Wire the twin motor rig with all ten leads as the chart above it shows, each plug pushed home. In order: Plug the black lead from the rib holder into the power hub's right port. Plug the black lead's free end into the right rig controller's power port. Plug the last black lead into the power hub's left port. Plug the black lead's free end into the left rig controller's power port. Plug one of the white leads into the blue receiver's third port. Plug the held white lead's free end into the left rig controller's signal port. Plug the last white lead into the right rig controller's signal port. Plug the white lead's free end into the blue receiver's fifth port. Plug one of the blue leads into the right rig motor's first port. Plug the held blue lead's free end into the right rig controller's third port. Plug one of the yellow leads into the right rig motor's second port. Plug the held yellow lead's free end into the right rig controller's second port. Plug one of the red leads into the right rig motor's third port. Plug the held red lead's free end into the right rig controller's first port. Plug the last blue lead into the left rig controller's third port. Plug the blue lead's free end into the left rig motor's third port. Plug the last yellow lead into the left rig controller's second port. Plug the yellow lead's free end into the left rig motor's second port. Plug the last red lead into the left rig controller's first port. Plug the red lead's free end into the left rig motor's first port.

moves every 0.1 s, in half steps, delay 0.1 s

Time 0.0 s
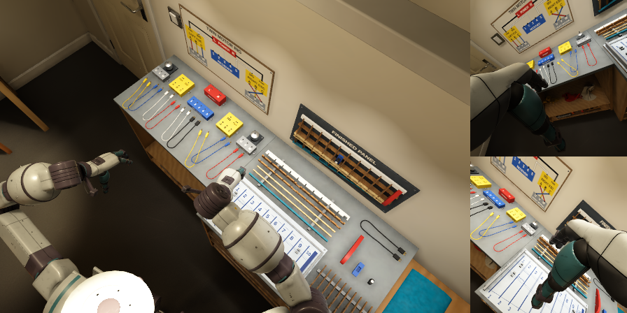C564 R490778350500600499549500587119t521486652i530630654m506630655e553763248 L380792371499600500451499413119t521514652i530370654m506370654e267795340

hold
R500496500 L500496500
R499488498e502510512 L499488498e503496503
R499478498e501512518 L499478498e506490507
R499470498e499502519 L500470500e506482505
R499462498e496490516 L500462500e506474505
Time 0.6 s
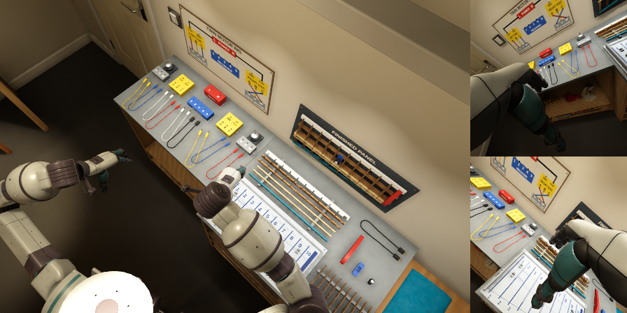C564 R490773349500600500549500587119t521486652i530630654m506630655e553764251 L380788370500600499451499413119t521514652i530370654m506370654e269793341

R498452499e494482514 L499452498e507466504
R498448501e491482519 L499446498e514470512
R500448500e492478515 L500448500502500499500e514470511
R501452502e493474511 L501454502e508466506
R500458500e494472508 L500458500e505464503
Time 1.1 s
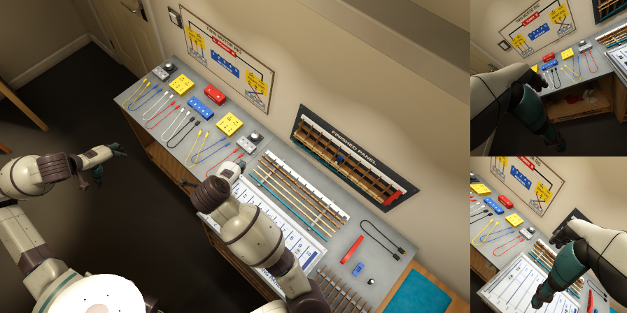C564 R490759349500600499549501587119t521486652i530630654m506630655e551758255 L380774370500600500451500413119t521514652i530370654m506370654e271784343

R500458500502500499500e495472504 L500458500e505464503
R500458500e495472504 L500458500e507466504
R500462500e495472506 L500460500e507466504
R500458500e493470506 L500458500e505464503
R500456500e493468506 L500456500e507464504
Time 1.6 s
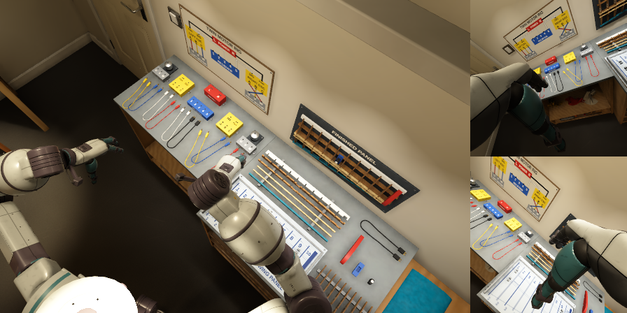C564 R490748349500600500549500587119t521486652i530630654m506630655e549751256 L380763370500600500451500413119t521514652i530370654m506370654e273775344

R500454500e493468506 L500454500e507464504
R500456500e493468506 L500454500e507462504
R500456500e493466506 L500456500e507462502
R500454500e492466507 L500454500e507462504
R500460500e493470506 L500460500e507466502
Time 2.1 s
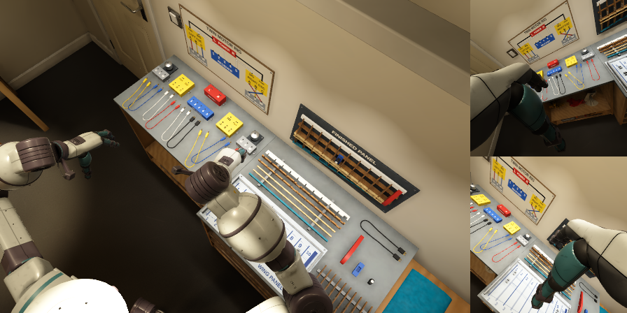C564 R490735349500600500549500587119t521486652i530630654m506630655e547742258 L380751370500600500451500413119t521514652i530370654m506370654e275765345

R500460500e493470506 L500460500e507466504
R500456500e493466504 L500456500e507464502
R500456500e493466504 L500456500e506462500
R500456500e491468505 L500456500e506460500
R500462500e491472505 L500462500e504466499
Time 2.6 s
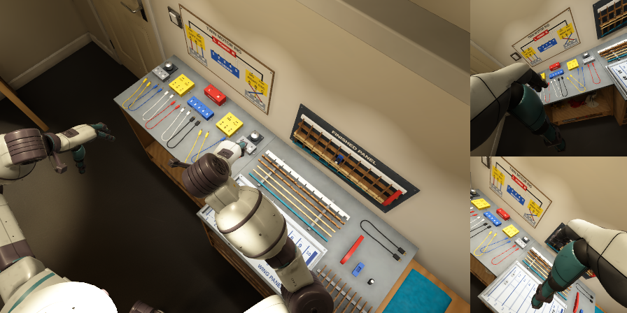C564 R490724349500600500549500587119t521486652i530630654m506630655e545733259 L380739370500600500451500413119t521514652i530370654m506370654e276755345

R501464502e491474505 L500462500e506468500
R501466502e492474502 L501466502e503464495
R501476502e492480502 L502474501e498468494
R502488501e492496507 L501484502e504482499
R502498501498500501500e491512513 L501496502499500502500e508500506
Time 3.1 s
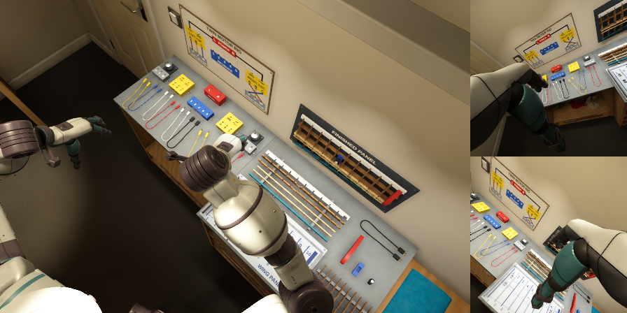C564 R490717349500600500549500587119t521486652i530630654m506630655e544729260 L380732370500600500451500413119t521514652i530370654m506370654e277748345

R501500502e493508511 Le508502506
L501500502500500500500
hold
hold
hold
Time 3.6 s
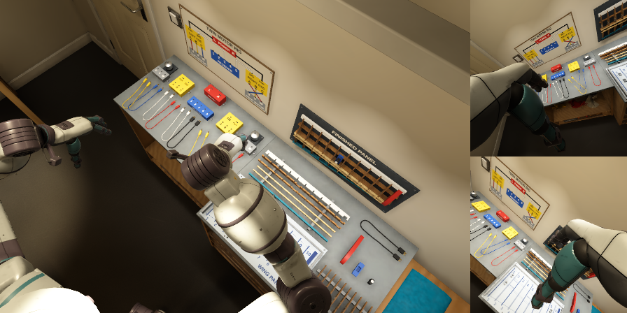C564 R491717350500600499549501587119t521486652i530630654m506630655e543730261 L380732371499600500451499413119t521514652i530370654m506370654e278748345

B501499499
R501498502 B503495498
L502500501 B506490495
B509486493
R510500497500500500500 B512482490
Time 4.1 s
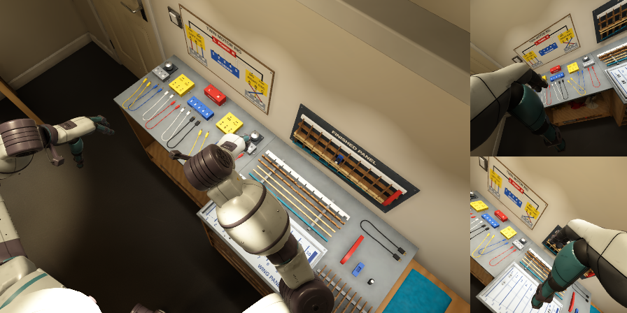C564 R496717349500600499550500587119t521486652i530630654m506630655e548730259 L386732371500600500450500414119t521514652i530370654m506370654e283748347

B514477488
R502500501 B516474487
B518471486
B520468484
B521465482
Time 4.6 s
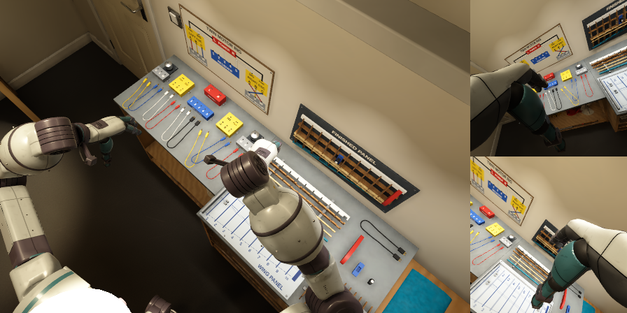C564 R520717344500600499554500584119t521486652i530630654m506630655e567730252 L411732371500600500445499416119t521514652i530370654m506370654e308748352

B522464481
B523463480
B524462480
B524461480
B524461481
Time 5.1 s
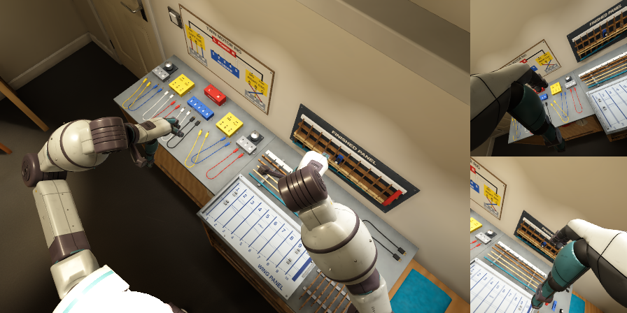C564 R554717334500600499560500580119t521486652i530630654m506630655e593730239 L447732370499600500439499420119t521514652i530370654m506370654e342748358

B523462481
B522464481
B521466482
B520468484
B518471485
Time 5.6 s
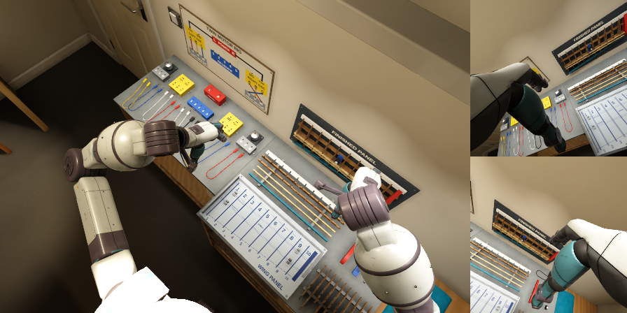C564 R584717323500600500566500575119t521486652i530630654m506630655e617730225 L481732366499600500434499425119t521514652i530370654m506370654e375748362

B516475487
B514479489
B511482491
B509486493
R496498499 B506491495
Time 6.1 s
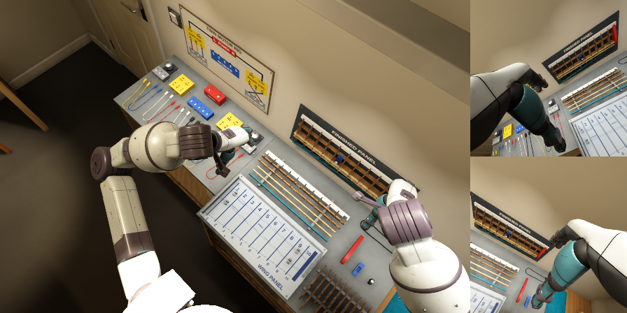C564 R602717316500600500569501573119t521486652i530630654m506630655e631730217 L500732363499600500431499427119t521514652i530370654m506370654e394748363

B503496497
hold
hold
hold
hold
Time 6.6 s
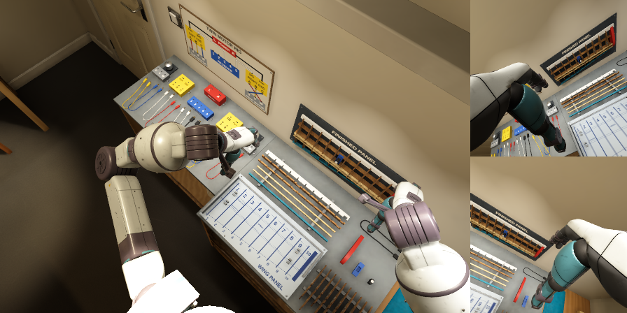C564 R603717315500600499569500572119t521486652i530630654m506630655e632730216 L501732362499600500431499428119t521514652i530370654m506370654e396748363

hold
hold
hold
hold
hold
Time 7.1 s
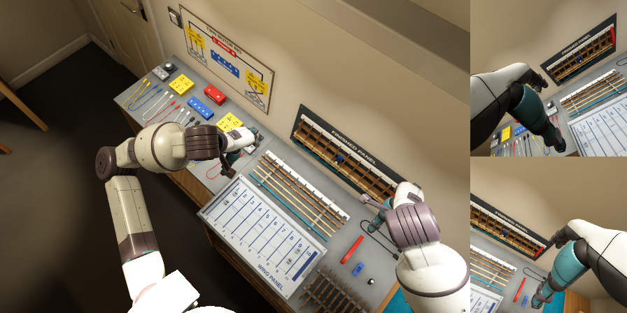C564 R603717315500600499569500572119t521486652i530630654m506630655e632730216 L502732362499600500431499428119t521514652i530370654m506370654e396748363

Ri499500500m500498500
Ri497500500m500476498
Ri494500500m500446482
Ri493500499m502433454
Rm503452448
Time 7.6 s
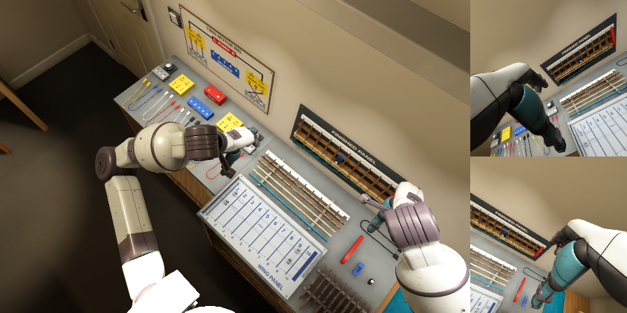C564 R603717315500600499569500572095t521486652i524628653m506575635e632730216 L502732362499600500431499428119t521514652i530370654m506370654e396748363

Rm502479463
hold
Rm500498492
Rm500500494
Li499500500m500502500
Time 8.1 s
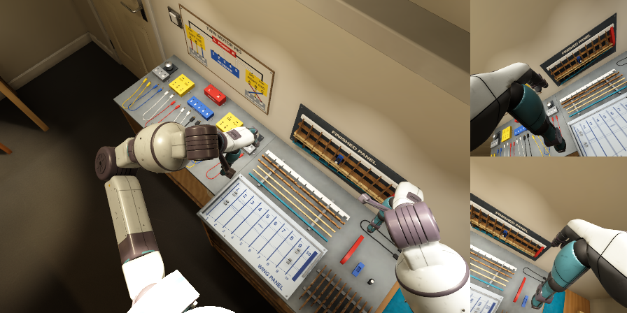C564 R603717315500600499569500572083t521486652i522625654m508554595e632730216 L502732362499600500431499428119t521514652i530370654m506370654e396748363

Li497500500m500524498
Li494500500m500553482
Li493500499m502566454
Lm503549449
Lm502522463
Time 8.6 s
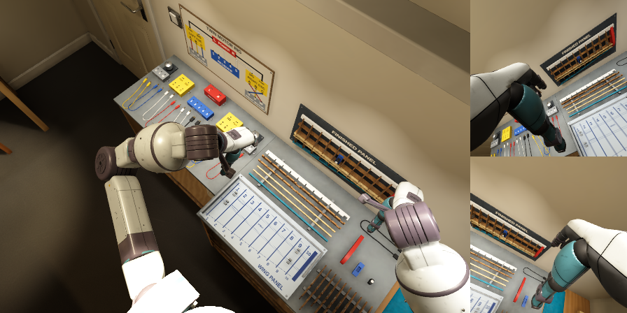C564 R603717315500600499569500572084t521486652i522625654m508555593e632730216 L502732362499600500431499428086t522514652i522373654m507440613e396748363

hold
Lm500502492
Ri499499500 Li499501500m500500494
R503510491501494496500t500503501i499496500e506500477 L513510496t500497501i500504501e502494501
R510524476502486491500t500507501i500493500e516500443 L534524490t500493501i500507500e509490503
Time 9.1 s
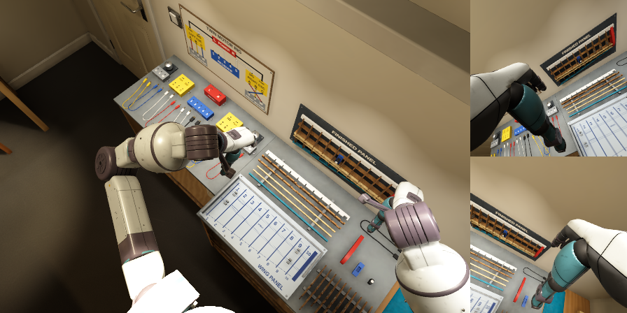C564 R603717314501600500568500574081t521487652i521621655m508555593e633730214 L502732362499600500431499428081t522513652i522379655m508446593e396747363

R516536462503482489500t500510501i500493499e522496412 L549534481t500490501i500507499e526498509
R520542454502478487500t500511501i500493499e520498400 L556534479500498500500t500489501i500507499e538508516
R520550448504474484500t500510500i500493499e520520398 L564542477t500490500i500507499
R523558443503470482500t500510500i500492500 L578554475t500490500i500509500e556506519
R524564441503468482500t500511500i500490500e513568398 L588562474500498500500t500489500i500511496e562502519
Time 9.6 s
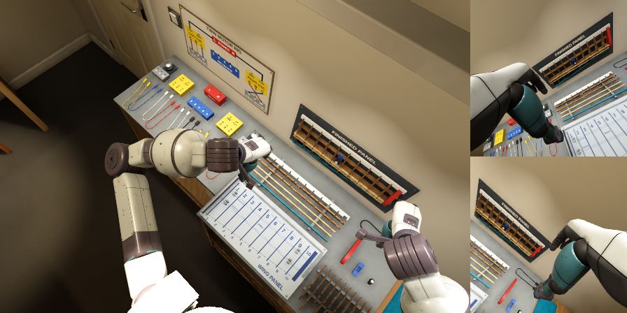C564 R609730302515599504549489586059t522503653i522609655m508555593e638734189 L518744357499600499432499427058t522497653i522391654m508446593e407749367

R527562438504468480500t500511500i500489500e508570393 L589560471t500490499i501511490e572510518
R527566436504468480500t500511500i500489500e500562381 L591562469t500490493i502510485e582524517
R526564434503468480500t499510500i500489500e491550371 L589562469t501490487i502509485e586528514
R525562436503466480500t500510500i501489500e481540366 L589560471502498499500t502490483i502509491e587530512
R523564437503466480500t500509500i501489500 L588562472t502493487i502509496e588530507
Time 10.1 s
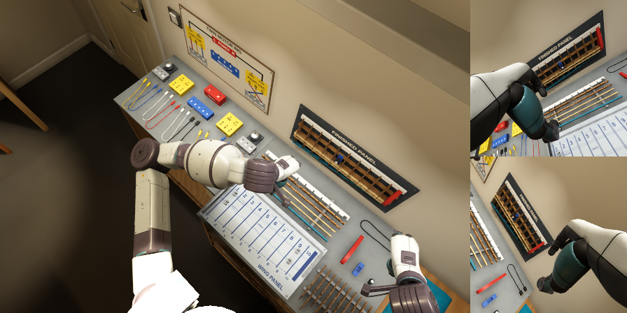C564 R616746286532594514518479596034t521519653i522592655m508555593e637749157 L543760349499600500433499426032t523480641i524409636m508446593e429754371

R525564436504468480500t500510500i501490500 L589562471499498498500t501493492i501509499e586530501
R527564436505468482500t500510500i500495500 L589562471499498498500t500492497e585530498
R527564436505466482500t500506500i500499500 L589562469t500491499i501505500
R527566436503466480500t501509498i502488498m500500498 L589564469502498499500t500493499i501505500
R527566436503468480500t500501500i500498500m500499500 L589562471t500493500
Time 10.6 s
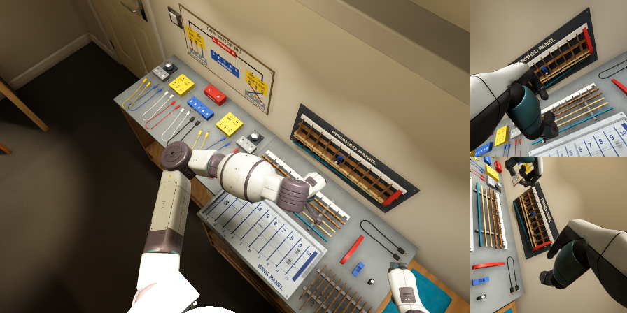C564 R624763269543586529483476596017t522531653i523582655m508555592e623750120 L567777341499600499434499425015t524468634i526420635m508446593e453762371

R529566437504468480500t500502500m500500501 L588562472t500495500i500501500
R527564438505466482500t501510498i501493498m500500499 L586562472499498498500t501497498i501506497m500500498e576526481
R528562439503468482500t500502500i500502500m500500501 L584558473t500503500i500501500m501500500e573522480
R527558444503472482500 L579554476t500501500e570522477
R524552449502474485500m500500501 L571550479i500500501m500500501e562524477
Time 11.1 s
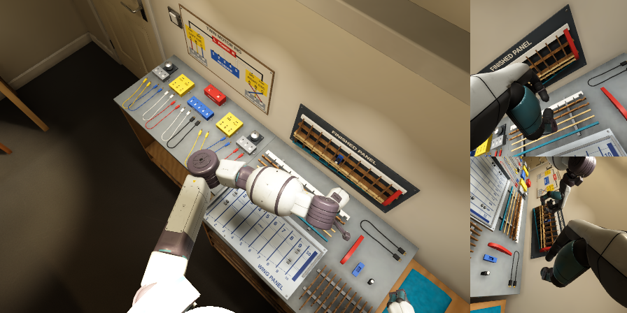C564 R630780254547576545453479585010t522536653i524579654m508554593e605740096 L589793333499600499435498424010t524465633i527423635m509446593e474770366

R524546453502476487500e462486465 L565544481501498498500t500490496i501509496m500500498e556520477
R522546456502476487500e471500471 L569548479t500499500i500499500m499500500e559522474
R521542458502478485500 L582554473t500499500i500499500e567522467
R519544459502478487500 L589562471500498500500t500501502i499494502e572524462
R520540461502480487500 L589562471m500500501e573524457
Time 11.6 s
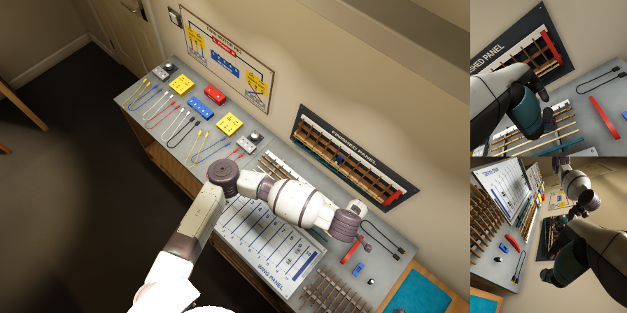C564 R636791242545569557433484573013t522535653i523582654m508554593e597738088 L610807327499600499436498423006t524461633i527424634m508446593e492775358

R513528473502486491500 L588562472e568524457
R503512491 L586560474e566524455
R499502498498498499500 L582560480501498498500e560522455
L573560485e551522455
L565560493e540522461
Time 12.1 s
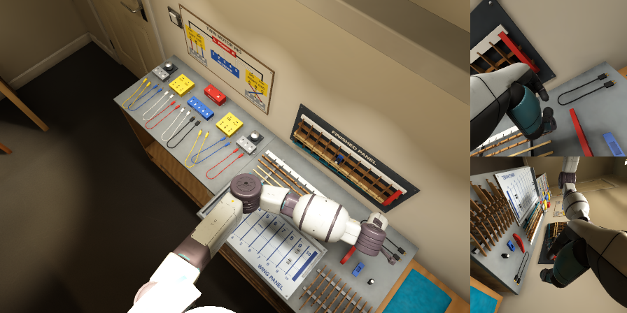C564 R638795239544567560428487568013t522535653i523582654m508554593e596739087 L632824320498600499437498422006t524461633i526422635m508446593e510781345

L556562498e533522465
L546562507e525522472
L538558514e516520476
L531558520e511520480
L529556521e511520480
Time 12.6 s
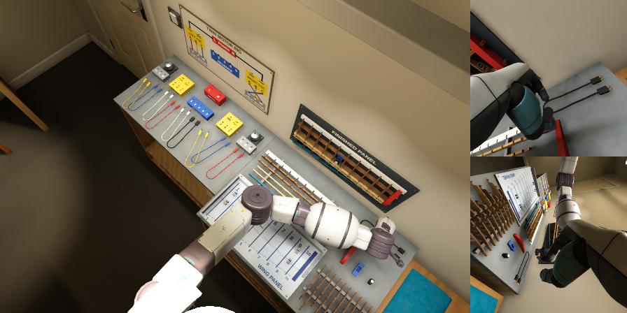C564 R638795239545567560428487568013t522535653i523582654m508554593e596739087 L644840322498600500437499422006t524461633i526422635m508446593e517786337

L523552520499498498500e507518483
L518542518e507514488
L512524511
L504512505
hold
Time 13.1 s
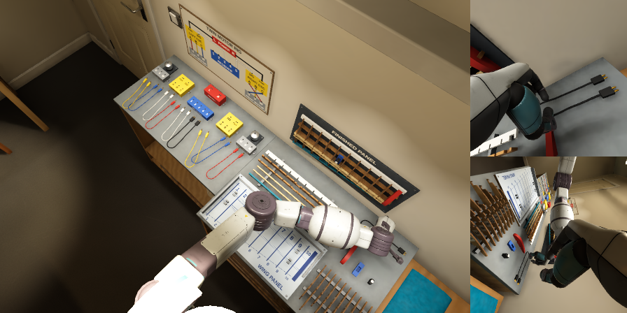C564 R638795239544567560428487568013t522535653i523582654m508554593e596739087 L648849325499600499438499422006t524461633i526422635m508446593e519789334

R500500500
hold
L499510498
L496524495
L493538492
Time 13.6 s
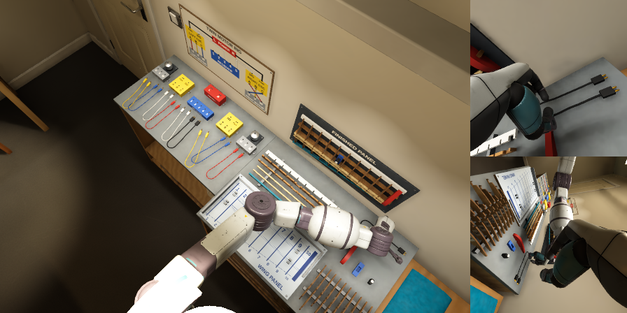C564 R638795239544567560428487568013t522535653i523582654m508554593e596739087 L648852324499600499438499422006t524461633i526422635m508446593e519791333

L493544490501500498500
L495540491
L499530496
L500516500
L500506500
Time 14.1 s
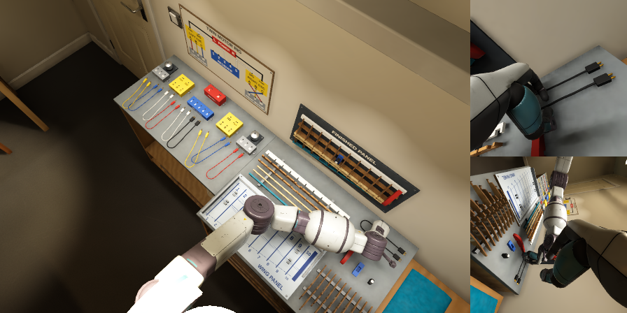C564 R638795239544567560428487568013t522535653i523582654m508554593e596739087 L647861323500600500438500422006t524461633i526422635m508446593e518796331

hold
Li500500501
Lt500499500
Lt500496500i500503500
L500502500t500495500i501505500
hold
Lt499497500i500504500
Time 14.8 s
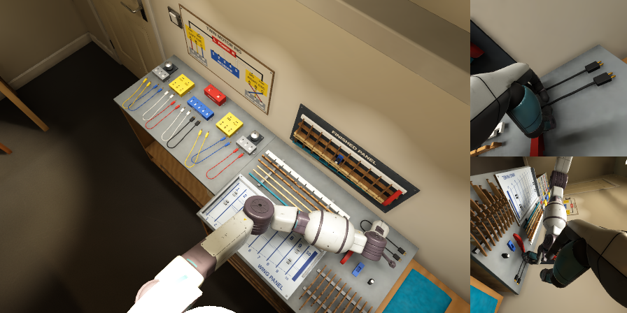C564 R638795239544567560428487568013t522535653i523582654m508554593e596739087 L647861323500600500438500422000t525456633i527426635m508446593e518796331

Lt500498500i500504500
Lt500497500i500504501
Lt500497500i500504501
Lt500496500i501504501
Lt500496500i501504500
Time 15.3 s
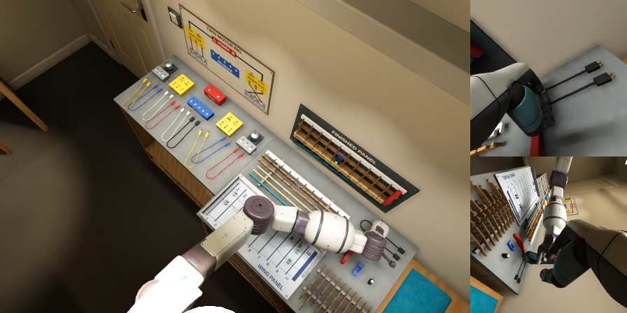C564 R638795239544567560428487568013t522535653i523582654m508554593e596739087 L647861323500600500438500422000t524452633i527432636m508446593e518796331

Lt500496500i501505500
Lt500495500i500505499
Lt500499499i500502499
Lt500496497i500504497m500500498
Lt501495497i501505497m500501496
hold
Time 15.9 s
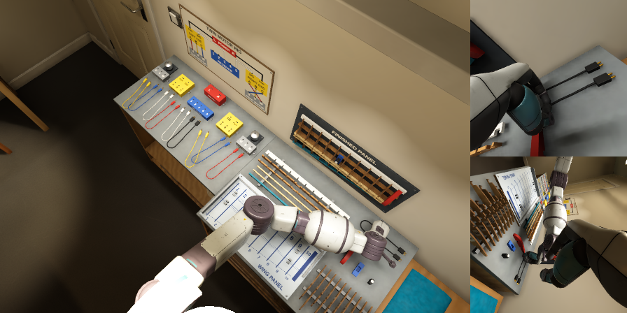C564 R638795239544567560428487568013t522535653i523582654m508554593e596739087 L647860323500600500438500422000t524451634i527433636m508446592e518796331

Lt501491496i502509496m500500496
Lt502487493i503513493m500500496
L500498500t502485491i503515491m500500496e502492501
Re499508498 L500492500m500500496e501488504
L502482499m500500496
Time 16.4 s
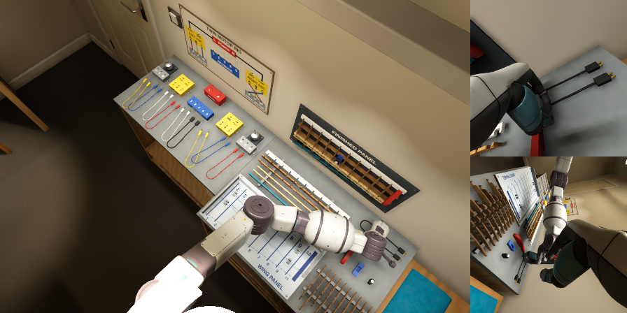C564 R638795239544567560428487568013t522535653i523582654m508554593e596740087 L647860323500600500438500422000t524451634i527434636m508446586e518794332

L505474496m500500496
L512458490m501500496
L517444487500502500500m500499497
L523424480500504500500e525462499
L529408477501504502500m500498498e532450495
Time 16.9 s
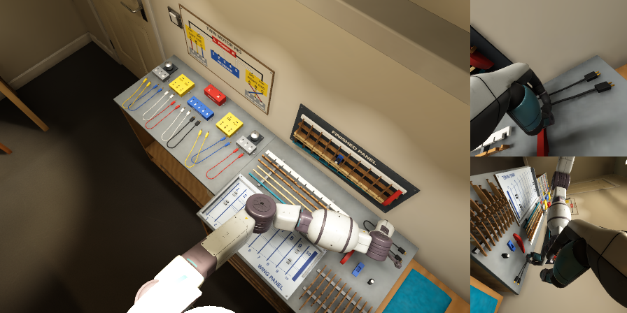C564 R638795239544567560428487568013t522535653i523582654m508554593e596740087 L650849321500600500437500422000t524451634i527434636m509445580e521789332

L532398474e536444489
L532396476498504501500e536444487
L532398474498504501500e535446485
L530400476500504500500e535438485
L527408477e531420493
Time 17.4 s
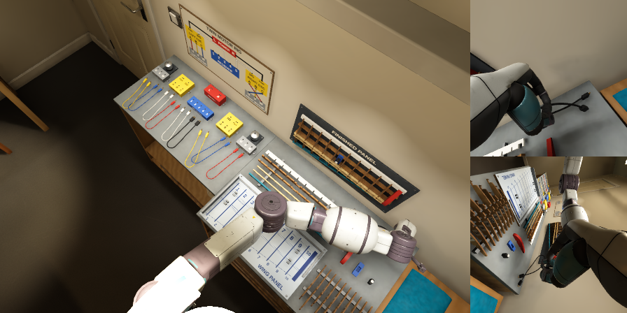C564 R638795239544567560428487568013t522535653i523582654m508554593e596740087 L658822314500600499434499425000t524451634i527434636m509444578e531774329

L521414485500502500500e523402501
L515428487501504502500e517404501
L510434493e509410502
L505442496498502501500e503420503
L502446499e497438505
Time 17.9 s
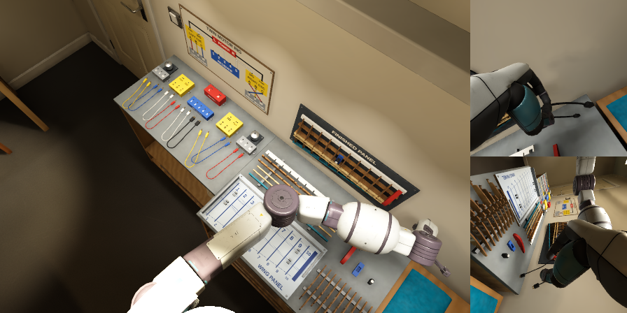C564 R638795239544567560428487568013t522535653i523582654m508554593e596740087 L663802311499600500432499426000t524451634i527434636m509444578e535749329

L500446500498502501500e497456503
L500440500
L495422504500502500500
L485408507
R493500512 L473402514e477448520
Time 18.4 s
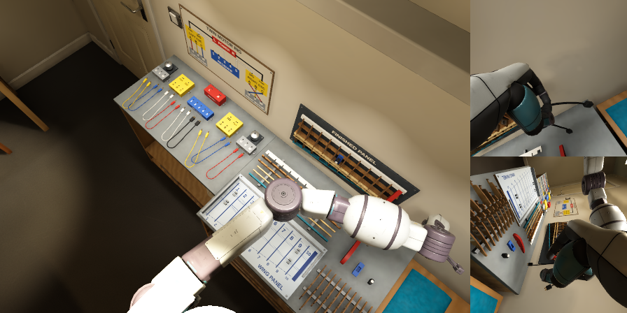C564 R638795239544567560428487568013t522535653i523582654m508554593e596740087 L663785311499600499431499428000t524451634i527434636m509444578e534738330

R483500532 L460408520e472446525
R474504552 L449426532
R467506564 L439448539
R461506579 L428474547
R456504590502500499500 L419490549e426502566
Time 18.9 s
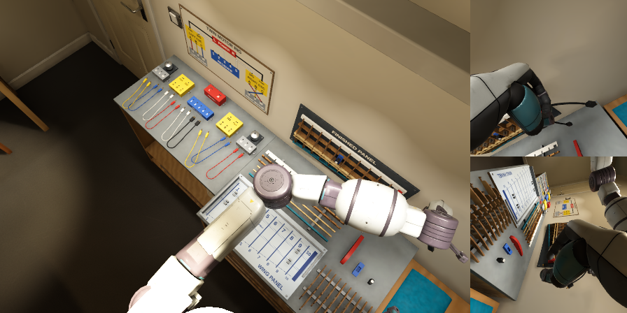C564 R632796250544567560428487568013t522535653i523582654m508554593e605743096 L650765319499600500431499428000t524451634i527434636m509444578e522730341

R450506597 L413500551e419502566
R448504599 L413502551e422504559
R449502601 L420498547e424508552
R449506601 L427504543e433508543
R450508598 L440506537
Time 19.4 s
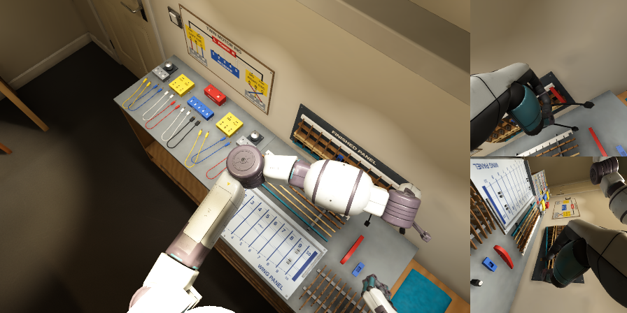C564 R618797277544566560428487568013t522535653i523582654m508554593e622754118 L627764331500600500431500428000t524451634i527434636m509444578e502732356

R452504598 L455500530
R452506598 L466504520
R452506598 L475500514
R455506588 L482500510
R462506574e519534590 L490500507
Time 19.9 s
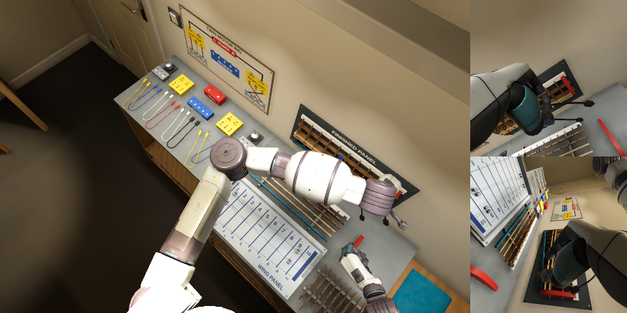C564 R605798303544566560428486568013t522535653i523582654m508554593e633767148 L617764338499600499431499428000t524451634i527434636m509444578e493733361

R468504560 L495500504
R475502549
R484504532
R493502512
hold
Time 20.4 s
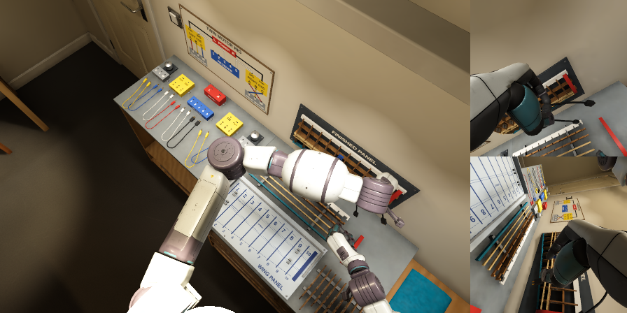C564 R598799317545566560428487568013t522535653i523582654m508554593e635772162 L616764338499600499431499428000t524451634i527434636m509444578e492733361

hold
hold
hold
L500500500
hold
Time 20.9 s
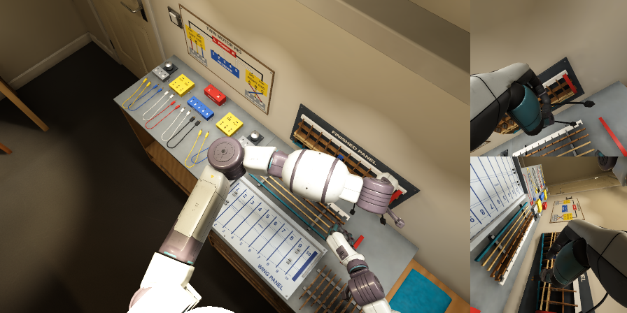C564 R598799316545566560428487568013t522535653i523582654m508554593e635772162 L616764338499600499431499428000t524451634i527434636m509444578e492733361

hold
hold
hold
hold
hold
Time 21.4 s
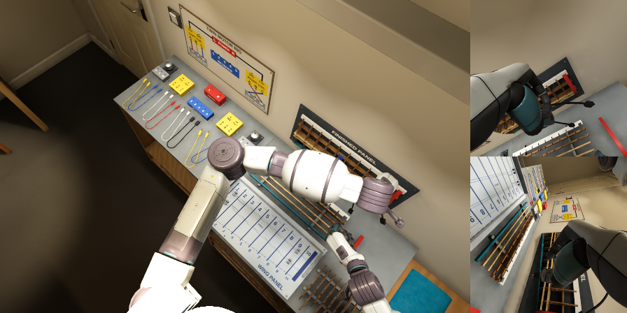C564 R598799316545566560428486568013t522535653i523582654m508554593e635772162 L616764338499600499431499428000t524451634i527434636m509444578e492733361

hold
hold
hold
hold
hold
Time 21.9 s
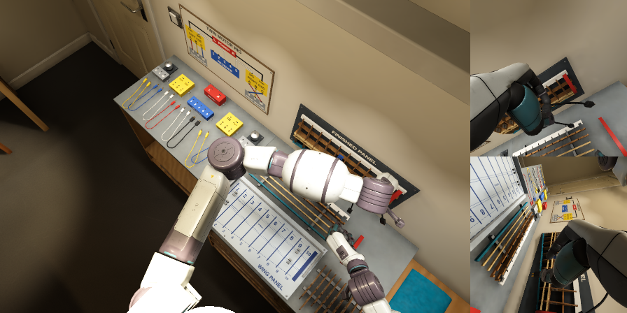C564 R598799316545566560428487568013t522535653i523582654m508554593e635772162 L616764338499600499431499428000t524451634i527434636m509444578e492733361

hold
hold
B500501500
B500502500
B500504500
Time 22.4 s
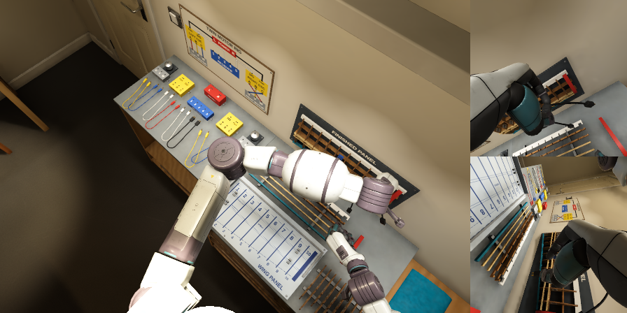C564 R598799317545566560428486568013t522535653i523582654m508554593e634772162 L616764338499600499431499428000t524451634i527434636m509444578e492733361

B499506500
B499508500
B499510500
B499511500
B499513500
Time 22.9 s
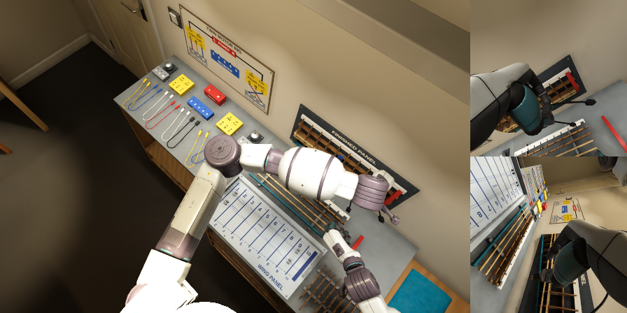C564 R594799319545566560428486568013t522535653i523582654m508554593e631772165 L612764341499600499431499428000t524451634i527434636m509444578e488733364

B499514500
B499516500
B499518500
B499519500
B499520500
